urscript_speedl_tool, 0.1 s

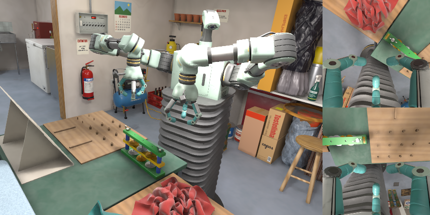R -108 354 1017, 0 100 0, -19 0 98, 50, tips 0 -33 134, 29 16 134, -28 16 133. L 105 355 787, 0 100 0, -95 0 -31, 50, tips 0 33 134, 28 -16 134, -28 -17 134. Base. Camera 1410, 3 36 93, 100 -8 0

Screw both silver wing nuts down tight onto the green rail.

halt
